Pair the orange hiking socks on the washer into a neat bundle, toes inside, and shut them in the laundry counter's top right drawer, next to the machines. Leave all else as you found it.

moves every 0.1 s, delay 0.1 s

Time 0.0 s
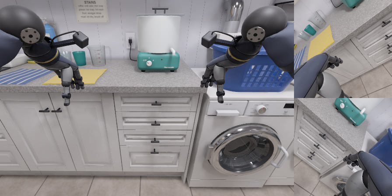C528 R554549359500600500494500600096t515488623i521606624m504606625r487607622l472604602e612544296 L441549356500600500506500400096t515512623i521394624m504394625r487393622l472396602e387540288 E496528

hold
E490500
E465500
E432501
E403501
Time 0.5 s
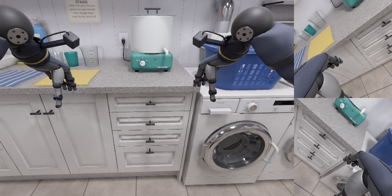C528 R539549365500600500482500598096t515488623i521606624m504606625r487607622l472604602e603544308 L426549349500600500518500402096t515512623i521394624m504394625r487393622l472396602e381540275 E489528

E389501
E396501
E421501
hold
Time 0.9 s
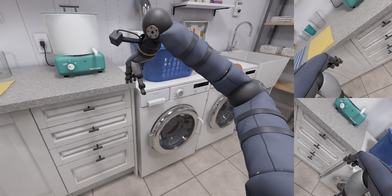C528 R478549369500600500442500582096t515488623i521606624m504606625r487607622l472604602e560544345 L383549307500600500558500419096t515512623i521394624m504394625r487393622l472396602e372540220 E464528

hold
hold
hold
hold
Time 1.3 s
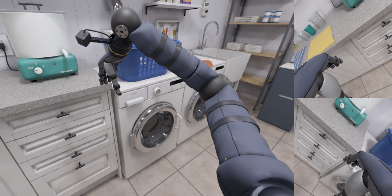C528 R468549367500600500436500577096t515488623i521606624m504606625r487607622l472604602e551544349 L377549298500600500564500423096t515512623i521394624m504394625r487393622l472396602e373540211 E460528

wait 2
R500499500 L500499500
R500497500 L500497500
R500493500e500493500 L500493500e500493500
R500489500e501489500 L500490500e500489499
R500486499e501486500 L501486499e500486499
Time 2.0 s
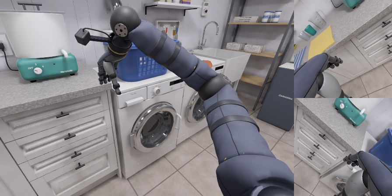C528 R468549367500600500436500577096t515488623i521606624m504606625r487607622l472604602e551543349 L377549298500600500564500423096t515512623i521394624m504394625r487393622l472396602e374539211 E460528

R501484499e500484500 L501483499e500484500
R500480500e500481500 L500480500e500481501
R500477500e499479500 L500477500e500479501
R500475500e499477500 L500475500e501477501
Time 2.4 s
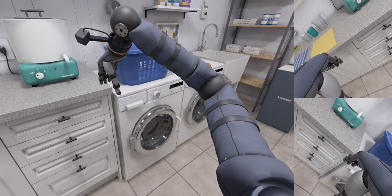C528 R468548367500600500436500577096t515488623i521606624m504606625r487607622l472604602e551543349 L378548298500600500564500423096t515512623i521394624m504394625r487393622l472396602e373539211 E460528

R500476500e499478500 L500476500e501478501
R500479500e500480500 L500480500e500480500
R500481500e500481500 L500481500e500480500
R500482500e501482500 L500482500e500481499
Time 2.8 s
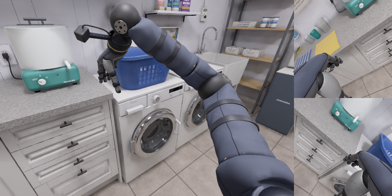C528 R468547367500600500436500577096t515488623i521606624m504606625r487607622l472604602e551542349 L377547298500600500564500423096t515512623i521394624m504394625r487393622l472396602e374538212 E460528

R500483500e501482500 L500483500e500482500
R500481500e500481500 L500481500e500482500
R500480500e500481500 L500480500e500481500
R500481500e500481500 L501481500e500481500
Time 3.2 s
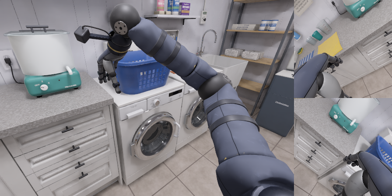C528 R468547367500600500436500577096t515488623i521606624m504606625r487607622l472604602e551542349 L377547298500600500564500423096t515512623i521394624m504394625r487393622l472396602e374538212 E460528

R500481500e500482500 L501481500e500481500
R501483500e501483500 L500483500e499483500
R500481500e501481500 L500481500e500481500
R500481500e501481500 L500481499e500481499
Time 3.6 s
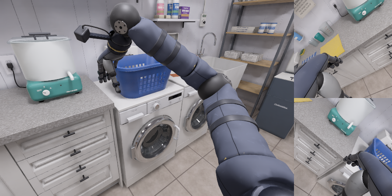C528 R468548367500600500436500577096t515488623i521606624m504606625r487607622l472604602e551542349 L377547298500600500564500423096t515512623i521394624m504394625r487393622l472396602e374538212 E460528

R500481499e500481500 L500481499e500481500
R500481499e500481500 L500481500e500481500
R500480500e500481500 L500480500e500480500
R500480500e500480500 L500480500e500480500
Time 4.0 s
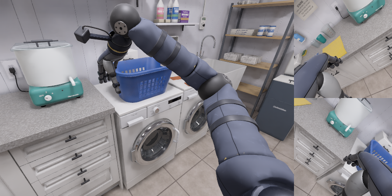C528 R468547367500600500436500577096t515488623i521606624m504606625r487607622l472604602e551542349 L377547298500600500564500423096t515512623i521394624m504394625r487393622l472396602e374538212 E460528

R500480500e500480500 L500480500e500480500
R500480500e500480500 L500480500e500481500
R500480500e500481500 L500480500e500481500
R500480500e500481500 L500480500e500481500
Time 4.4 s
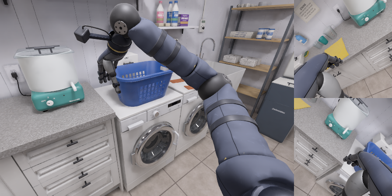C528 R468547367500600500436500577096t515488623i521606624m504606625r487607622l472604602e551542349 L377547298500600500564500423096t515512623i521394624m504394625r487393622l472396602e374538212 E460528

R500481500e500481500 L500481500e500481500
R500481500e500481500 L500481499e500481500
R501481499e500481500 L500481499e500481500
R501481499e500481500 L500481500e500481500
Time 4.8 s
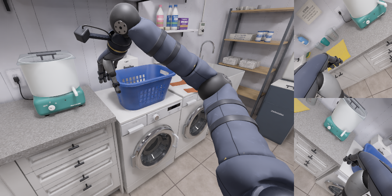C528 R468547367500600500436500577096t515488623i521606624m504606625r487607622l472604602e551542349 L377547298500600500564500423096t515512623i521394624m504394625r487393622l472396602e374538212 E460528

R500482500e501481500 L501482500e500481500
R500481500e500481500 L501481500e500481500
R500481500e500481500 L500481500e500481500
R500481500e500481500 L500481500e500481500
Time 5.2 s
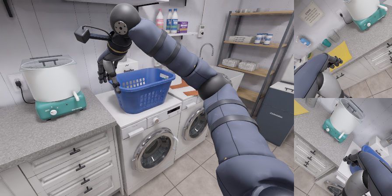C528 R468547367500600500436500577096t515488623i521606624m504606625r487607622l472604602e551542349 L378547298500600500564500423096t515512623i521394624m504394625r487393622l472396602e374538212 E460528

R500481500e500481500 L500481500e500481500
R500481500e500481500 L500481500e500481500
R500481500e500481500 L500481500e500481500
R500481500e500481500 L500481500e500481500
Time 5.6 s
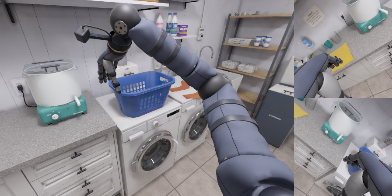C528 R468547367500600500436500577096t515488623i521606624m504606625r487607622l472604602e551542349 L377547298500600500564500423096t515512623i521394624m504394625r487393622l472396602e374538212 E460528

R500481500e500481500 L500481499e500481500
R500481499e500481500 L500481499e500481500
R500481499e500481500 L500481500e500481500
R500482500e501482500 L500483500e499482500
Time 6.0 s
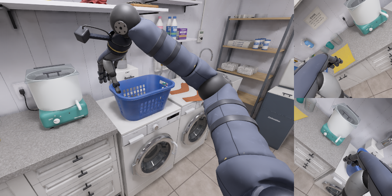C528 R468547367500600500436500577096t515488623i521606624m504606625r487607622l472604602e551542349 L377547298500600500564500423096t515512623i521394624m504394625r487393622l472396602e374538212 E460528

R500486500e502483501 L500486500e499483498
R501490500e502487500 L500490500e499487498
R501494500e501493500 L500493500e500492499
R500497500
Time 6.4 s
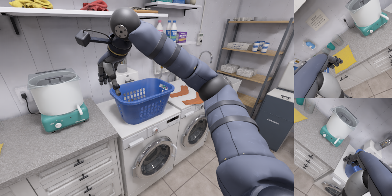C528 R468549367500600500436500577096t515488623i521606624m504606625r487607622l472604602e552544349 L377549298500600500564500423096t515512623i521394624m504394625r487393622l472396602e373540211 E460528

hold
hold
hold
hold
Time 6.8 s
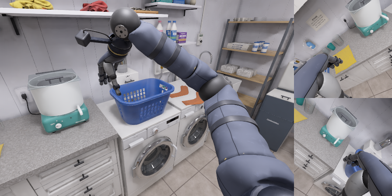C528 R468549367500600500436500577096t515488623i521606624m504606625r487607622l472604602e551544349 L377549298500600500564500423096t515512623i521394624m504394625r487393622l472396602e373540211 E460528

R500505497t500507501i500493501m500492500r500493500l500495503 L502506498t500493501i500507501m500508500r500508500l500505503
R499514493t500512501i500488501m500488500r500488500l500491505 L505514496t500489501i500512501m500512500r500512500l500509505
R497527488t500511501i500487501m500488500r500488500l500491504 L507527493t500488501i500513501m500512500r500512500l500509504
R496536484t500512500i500489500m500488500r500488500l501490504 L510536491t500488500i500511500m500512500r500512500l501510504
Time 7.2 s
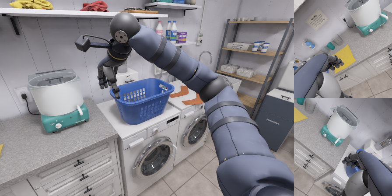C528 R467555364500600500436500577081t515499624i521594626m504595625r488596622l472596607e553547349 L379555297500600500564500423081t515502624i521406626m504405625r488404622l472404606e372543209 E460528

R495542481t500512500i500489500m500488500r500488500l501492503 L511543489t500488500i500511500m500512500r500512500l501508503
R495544480t500512500i500489500m500488500r500488500l500487502 L512545489t500488500i500511500m500512500r500512500l500513502
R496545480t500512500i500489500m500488500r500488500l500487501e505515500 L513546489t500487500i500511500m500512500r500512500l500513501
R496545481t500504500i500499500m500499500r500495500l500494500e505514500 L513545489t500496500i500501500m500501500r500505500l500506500
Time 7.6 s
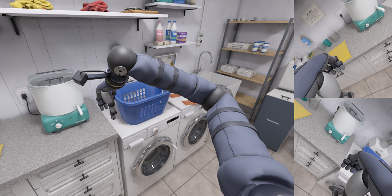C528 R465574356500600500437500577053t515512624i521580626m504581625r488581622l472581610e556554350 L384574292500600500564500423052t515487624i521420626m504419625r488419622l473419610e370552202 E460528

R496544481t501514498i500494499m500497499r500495500l500497499 L512543490t501486498i500506499m500503499r500505500l500503499
R496540482t500503500i500497500m500497500 L511540491t500498500i500503500m500503500
R497531486t499500500i500498500m500499500l500498500 L508531493t500499500i500502500m500502500l500502500
R498520491t500510498i500493499m500495499 L505520495t500489498i500508499m500505499
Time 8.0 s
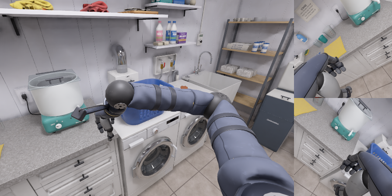C528 R463591349500600500437500577043t515519624i521576625m504577625r488576622l472578609e556561350 L389591288500600500564500423042t515481624i521424625m504423625r488424622l473422609e370560197 E460528

R499510496t500499500i500499500m500498500 L503509497t500501500i500501500m500502500
Rt501507500i500496500 Lt500494500i500504500m500502500
R500499500t500494502i500503501 Lt499507502i500497501
Ri500502500 L500500500t500505500i500498500
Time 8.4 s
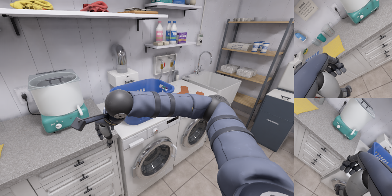C528 R463594348500600500436500577036t515523624i521573625m504575625r488576622l472578609e555562350 L389594287500600500564500423035t515477624i521427625m504425625r488424622l473422609e370561197 E460528

Rt500495500 Lt500505500
hold
B500500498
B500500493
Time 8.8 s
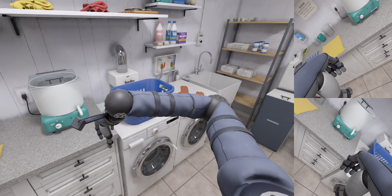C528 R463594348500600500436500577042t515519624i521575625m504575625r488576622l472578609e556562350 L389594287500600500564500423041t515481624i521425625m504425625r488424622l473422609e370561197 E460528

Lm500499500 B500500486
B500500478
L501499501 B500500470
R502500500 B500500462
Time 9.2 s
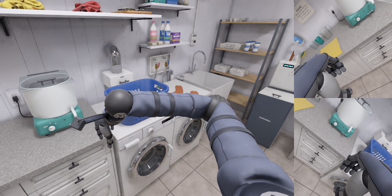C528 R463594348500600500436500577042t515519624i521575625m504575625r488576622l472578609e556562350 L389594288500600500564500423042t515481624i521425625m504424625r488424622l473422609e370561197 E460528

B500500456
L501500501500501500500 B500500449
R501500501 B500500443
B500500438
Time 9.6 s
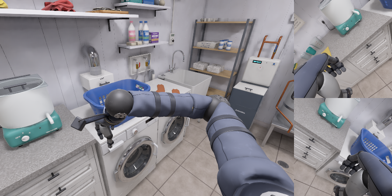C528 R463594348500600500436500577042t515519624i521575625m504575625r488576622l472578609e553562351 L389594288500600500563500422042t515481624i521425625m504424625r488424622l473422609e371561194 E460528

B500500433
B500500429
B500500425
L501499500 B500500421
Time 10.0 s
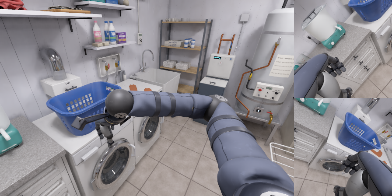C528 R463594348500600500436500577042t515519624i521575625m504575625r488576622l472578609e556562350 L390594288500600500563500422042t515481624i521425625m504424625r488424622l473422609e370561197 E460528

B500500418
B500500416
L501500500 B500500415
R501500499 L501500500 B500500415
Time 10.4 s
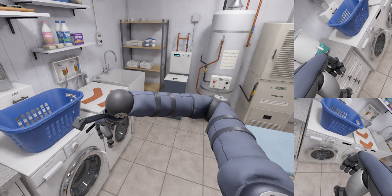C528 R463594348500600500436500577042t515519624i521575625m504575625r488576622l472578609e556562350 L390594288500600500563500422042t515481624i521425625m504424625r488424622l473422609e370561197 E460528

B500500415
B500500415
B500500417
B500500420
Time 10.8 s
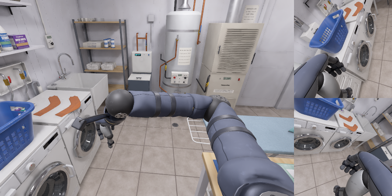C528 R463594348500600500436500577042t515519624i521575625m504575625r488576622l472578609e556562350 L390594288500600500563500422042t515481624i521425625m504424625r488424622l473422609e370561197 E460528

B500500423
B500500426
B500500430
B500500435
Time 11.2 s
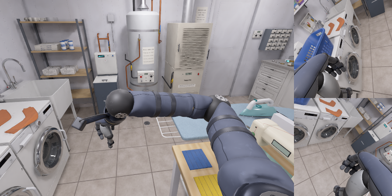C528 R463594348500600500436500577042t515519624i521575625m504575625r488576622l472578609e556562350 L390594288500600500563500422042t515481624i521425625m504424625r488424622l473422609e370561197 E460528

B500500440
B500500446
B500500453
R499499499 L499500498 B500500460
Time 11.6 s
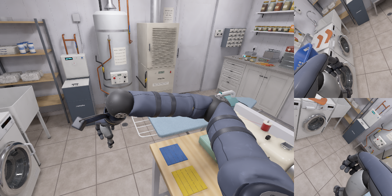C528 R463594348500600500436500577042t515519624i521575625m504575625r488576622l472578609e556562350 L390594288500600500563500422042t515481624i521425625m504424625r488424622l473422609e370561197 E460528

B500500467
B500500474
R499500500 B500500481
R499500500 B500500489
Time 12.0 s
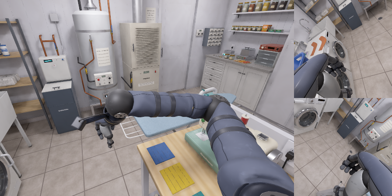C528 R463594348500600500436500577042t515519624i521575625m504575625r488576622l472578609e555562350 L389594288500600500563500422042t515481624i521425625m504424625r488424622l473422609e370561196 E460528

R499500499 L499500499
B503500500
R499500499 B507500500
B511500500
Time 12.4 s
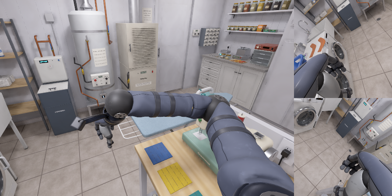C528 R463593348500600500436500577042t515519624i521575625m504575625r488576622l472578609e555562350 L389594288500600500563500422042t515481624i521425625m504424625r488424622l473422609e370561197 E460528

L499501502500499500500 B514500500
Le500495501 B519500500
L500500501500500500500 B523500500
B527500501
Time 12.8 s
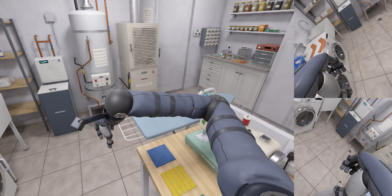C528 R463593348500600500436500577042t515519624i521575625m504575625r488576622l472578609e555562350 L389593288500600500564500423042t515481624i521425625m504424625r488424622l473422609e369559197 E460528

B531500501
B535500500
B538500500
B542500500
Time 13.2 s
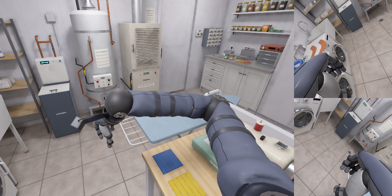C528 R463593348500600500436500577042t515519624i521575625m504575625r488576622l472578609e555562350 L389593288500600500563500423042t515481624i521425625m504424625r488424622l473422609e370559196 E460528

B545500500
B549500500
B552500500
B555500500
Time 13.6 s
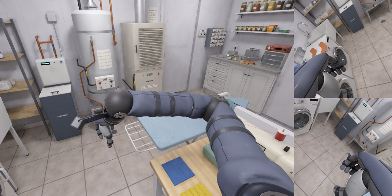C528 R463593348500600500436500577042t515519624i521575625m504575625r488576622l472578609e557562348 L389593288500600500564500423042t515481624i521425625m504424625r488424622l473422609e371559194 E460528

B557500500
B560500500
B563500500
B565500500
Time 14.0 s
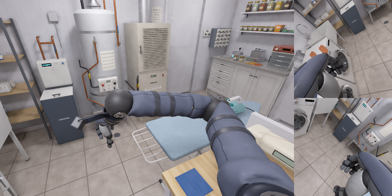C528 R463593348500600500436500577042t515519624i521575625m504575625r488576622l472578609e555562350 L389593288500600500563500423042t515481624i521425625m504424625r488424622l473422609e370559197 E460528

B567500500
B569500500
B571500500
B572500500
